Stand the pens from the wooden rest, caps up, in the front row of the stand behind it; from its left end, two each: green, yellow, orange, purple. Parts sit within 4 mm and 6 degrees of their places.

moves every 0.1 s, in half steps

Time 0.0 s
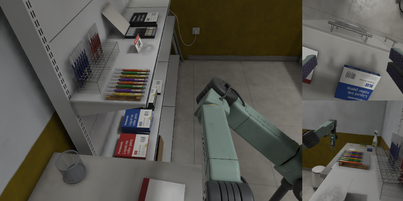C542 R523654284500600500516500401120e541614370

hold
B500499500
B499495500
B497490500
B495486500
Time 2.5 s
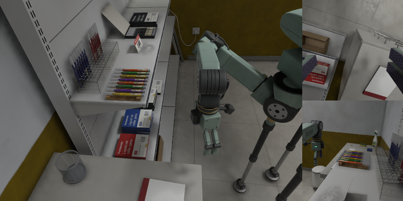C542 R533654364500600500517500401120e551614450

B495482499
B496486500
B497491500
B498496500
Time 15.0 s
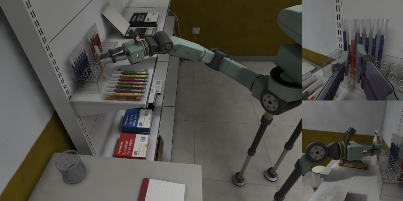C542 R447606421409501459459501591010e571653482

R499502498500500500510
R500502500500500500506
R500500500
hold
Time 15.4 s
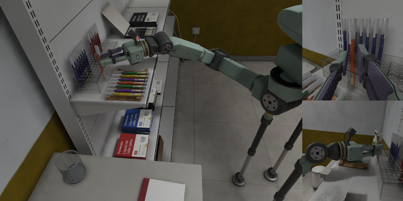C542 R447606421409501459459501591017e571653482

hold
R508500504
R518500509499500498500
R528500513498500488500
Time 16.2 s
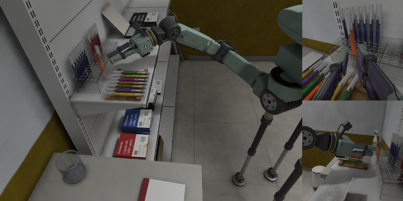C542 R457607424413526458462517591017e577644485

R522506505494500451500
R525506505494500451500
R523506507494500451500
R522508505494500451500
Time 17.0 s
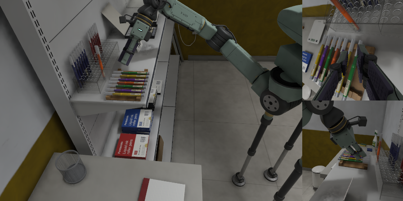C542 R467610427451573453486547587017e568620474

R514510504494500451500
R511508501495502453500
R508508501495502453500
R507510499496500457500
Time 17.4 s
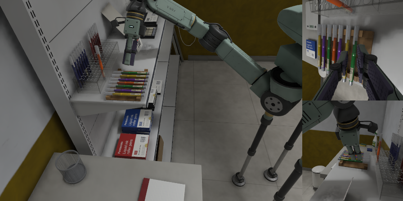C542 R469612427480583449505553585017e558613462

R504510499495500465500
R502510496498500478500
R502512496
hold
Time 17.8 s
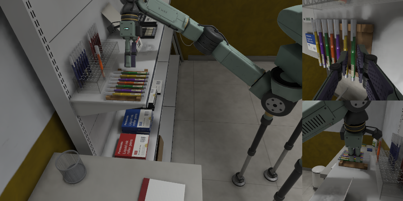C542 R470614426491585447512553584017e551611454

R500504500
R499500498500500500500
hold
R500500500
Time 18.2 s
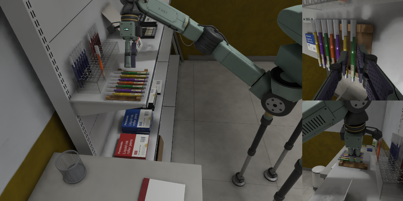C542 R470614426491585447512553584017e551611454

R500502500
R501512494
R498522488
R497522487
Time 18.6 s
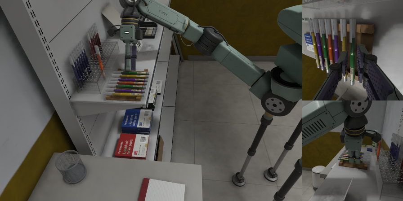C542 R470617424491585448512553584017e552613456

R498518488
R499512493
R499506496
hold
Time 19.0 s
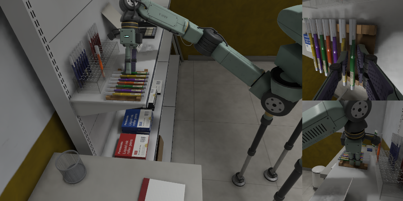C542 R469619423491585447512553584017e552615458

R500500500
R500500500500500500491
hold
hold
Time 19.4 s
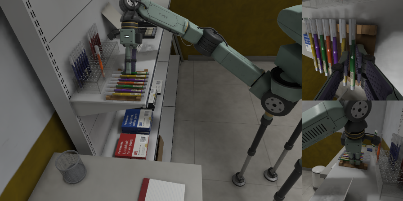C542 R469619423491585447512553584011e552615458

hold
hold
R500500500500500500496
R500498500
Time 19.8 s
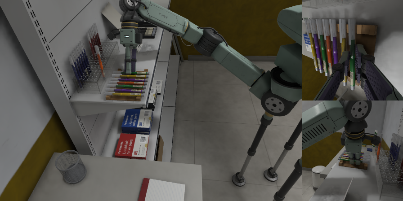C542 R469619423491585447512553584010e552615458

R501490502
R502486509
R503488523
R503498529
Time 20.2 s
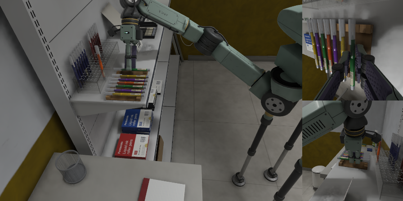C542 R470617425491585447512553584010e552613457

R502508519
R502514509
R500512503
hold
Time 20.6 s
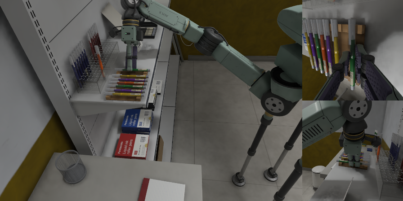C542 R470619428491585447512553584010e553615458

R500502500
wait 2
R500500500500500500510
R500500500500500500506
hold
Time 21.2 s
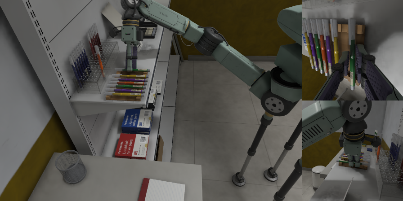C542 R470619428491585447512553584014e553615459

hold
hold
R501492504
R502482509
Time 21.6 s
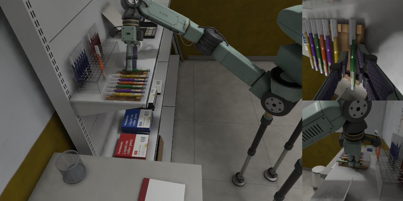C542 R470619429491585447512553584017e553614458

R502474499
R497470484500500497500
R495478468
R494490461
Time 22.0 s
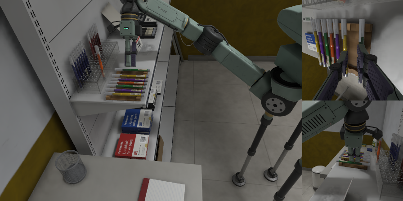C542 R470613427492585447512553584017e550610453

R496502470
R498508481
R498508491
hold
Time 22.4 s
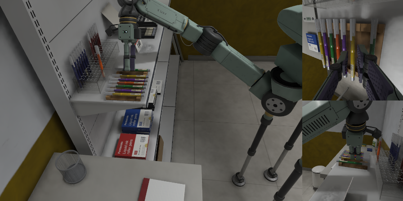C542 R469614421492585448512553584017e550611453

hold
R499510496
R498522488
R497524487
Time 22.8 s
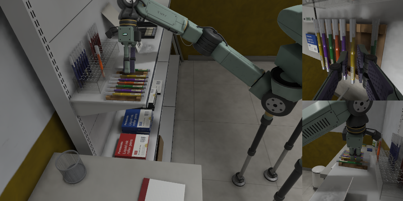C542 R469617420492585448512553584017e550613454

R500518490
R501512494
R499504498500500500491
R499500498
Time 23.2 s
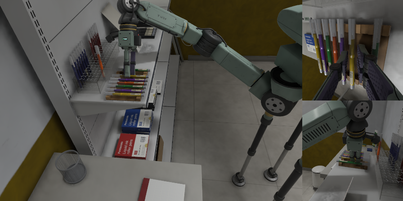C542 R469619418492585448512553584016e551615456

hold
hold
hold
hold
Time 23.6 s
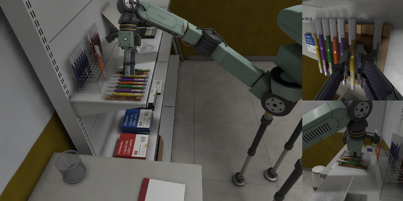C542 R469619418492585448512553584011e550614456

hold
R500494500
R497486500501502502500
R494474502509508508500
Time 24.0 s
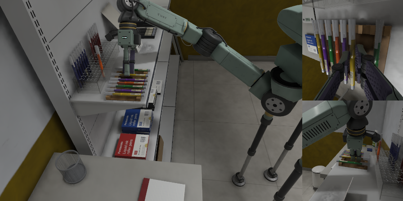C542 R468617418491585449513552584010e550613455

R491466505517514517500
R492458506526520525500
R491456508530526530500
R487456506531528532500e537470514
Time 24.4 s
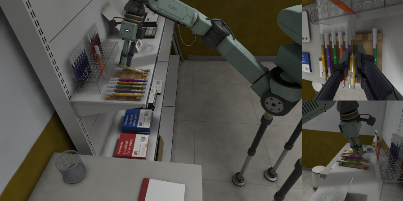C542 R466608419467589470519538591010e558605457

R484458503531526532500e519486508
R480460501532526533500e508492504
R480460501532526533500e500496497
R480462498531526532500e492500491
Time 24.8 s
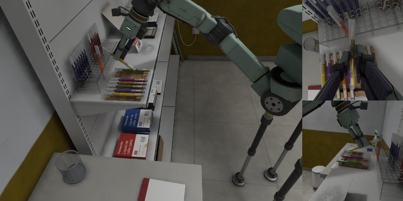C542 R462599420442582500530521593010e560603458

R476464496531526532500e486502486
R477470493531526532500e481504482
R477472493531526532500e475508479
R477474490532528533500e469512474
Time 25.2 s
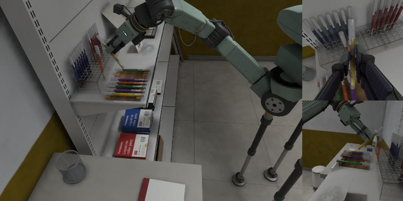C542 R457592418427562530544509589010e556604454

R476478489532528533500e472506471
R477484488532526533500e470508470
R481488487532526530500e471506467
R482492484532528530500
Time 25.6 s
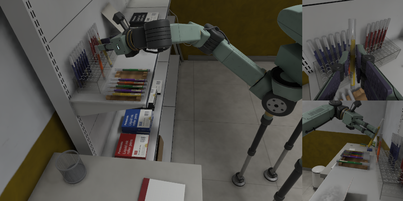C542 R452589415425533557561501580010e549606447

R483496483531526532500
R485500484531524532500
R484504487527522527500
R480508491517514517500
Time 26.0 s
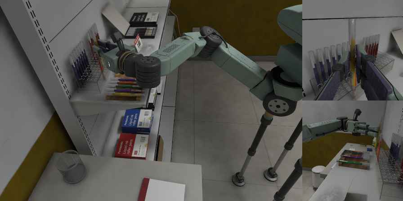C542 R449589412432503574574500568010e545604438

R479510496508506509500
R484510500503502503500
R493510501
hold
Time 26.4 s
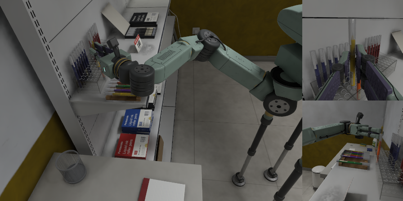C542 R446591412434500575575501566010e543606435

hold
hold
R500502503
R501506504
R501508502
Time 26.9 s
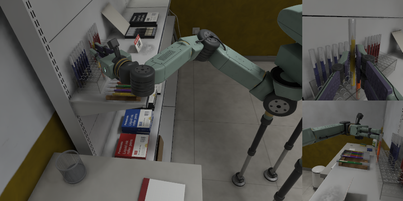C542 R446592412433500575575501567010e543606436

R501510502
R500510500
R500510500
R500510500
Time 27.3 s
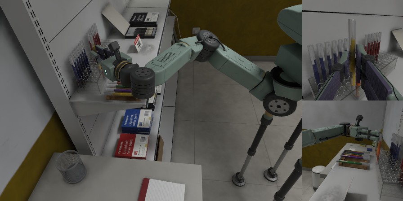C542 R446594412434500575575501566010e542607437

R500512500
R500512500
R500512500
R500510500
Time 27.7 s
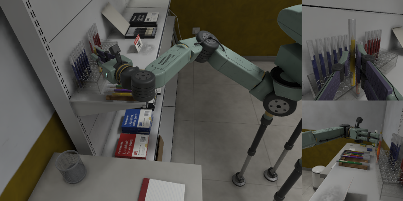C542 R446597412434500575575501566010e542608437

R500512500
R500512500
R500512500
R500512500
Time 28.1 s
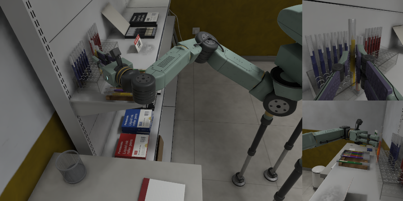C542 R446599412433500575575501567010e542609438

R500510500
R501510502
R501512502
R500512500
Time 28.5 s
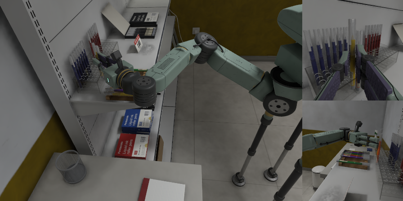C542 R446602412434500575575501566010e541610438

R499512498
R500512500
R500510500
R500510500
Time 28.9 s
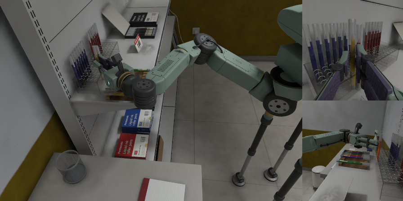C542 R446604412434500575575501566010e541611439

R500510500
R500508500
R500506500
hold
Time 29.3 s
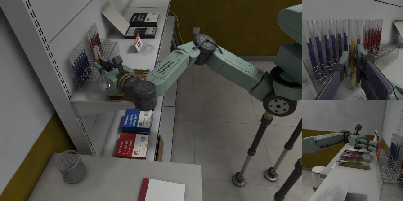C542 R446606412434500575575501566010e541612439

hold
hold
R500500500500500500510
R500500500500500500506
hold
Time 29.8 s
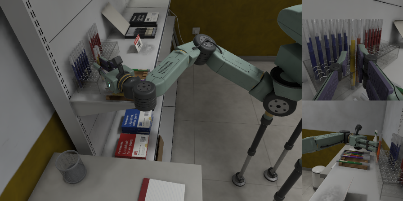C542 R446606412434501575575501566016e541612439

hold
R503500497
R510500490
R519502485496496495500
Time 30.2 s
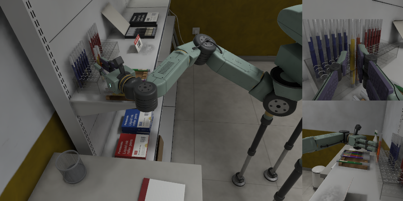C542 R448606411433501574574501567017e541612439

R530504483485488484500
R536506487474480475500
R533506494470476470500
R527506499469474468500
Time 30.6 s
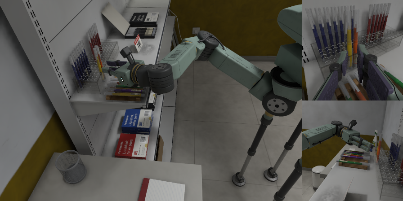C542 R455607409425527561563501578017e545612446

R524506501469474468500
R525506505469474468500
R523506507469474468500
R523506507468474467500
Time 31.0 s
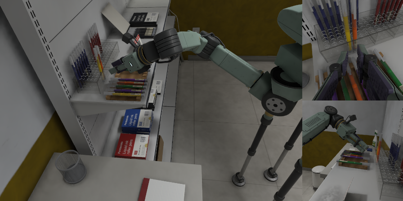C542 R460608409426557535547507588017e548616454

R520506509469474468500
R519506511469474468500
R517508512469474468500e514504517
R517508512468474467500e514498514
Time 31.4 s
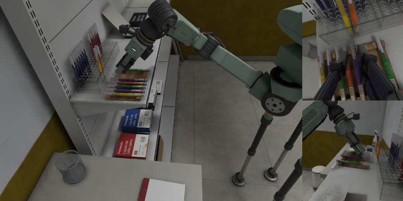C542 R464610411436577509533517593017e550619459

R516506513469474468500e513492510
R512506511469474468500e504496502
R510506510469474468500e495498494
R509508508469474468500e493492488
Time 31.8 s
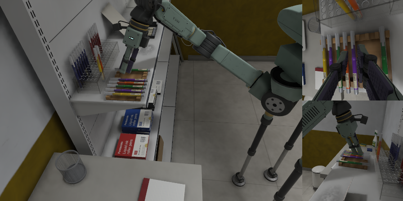C542 R467611414462589474519535592017e551618459

R506508511469474468500
R505506509470476470500e480492470
R502508506474480475500e480488470
R503508503481484479500
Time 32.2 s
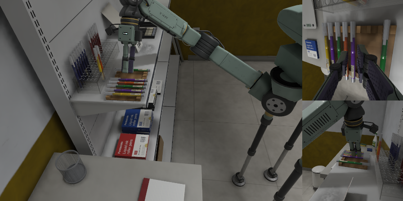C542 R468613416487586451513551585017e547616453

R502510499488490489500
R500510497496496495500
hold
hold
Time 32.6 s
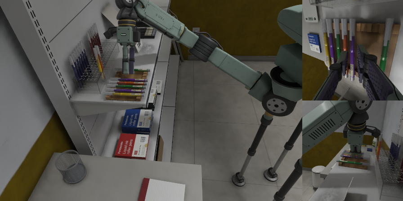C542 R469614416492585448512553584017e545617451

R497510493500500500500e504502505
R497522487e509506514
R497524487e507510515
R498520488
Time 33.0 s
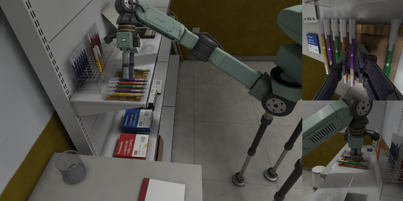C542 R468618413492585448512553584017e546618453

R499510493
R500504497
hold
R500500500500500500491
hold
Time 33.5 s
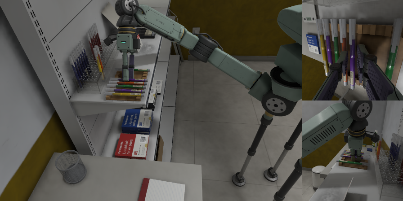C542 R468619412492585448512553584015e546619454

hold
hold
hold
R500500500500500500496
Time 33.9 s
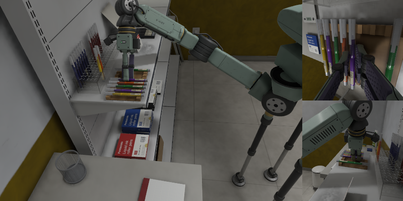C542 R468619412492585448512553584011e546619454

R500496500
R500490500
R502486512
R504488527
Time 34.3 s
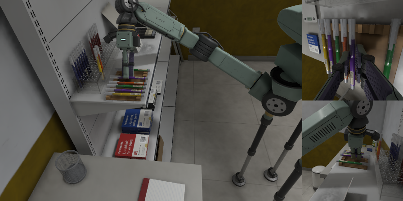C542 R468617414492585448512553584010e546618453

R504498530
R504510520
R502514509
R500510503
